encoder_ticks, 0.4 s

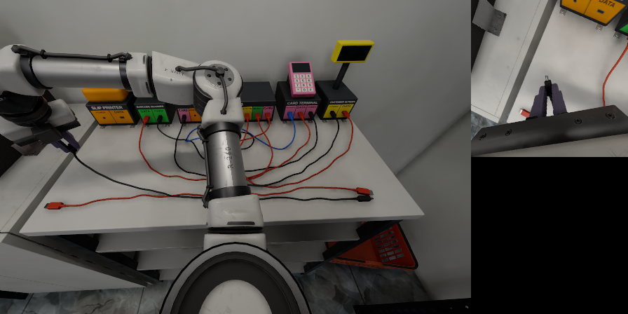R joints 0 110 -78 99 97 -90 62, 578 431 100, 22 19 -96, 64 -77 0, 11. Torso joints 625. Base. Head 0 49. Camera 248 0 429, 66 0 -75, 0 -100 0
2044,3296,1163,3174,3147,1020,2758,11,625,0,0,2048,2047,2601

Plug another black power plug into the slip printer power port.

1978,3298,1089,3004,3104,1005,2845,0,625,0,0,2048,2047,2600
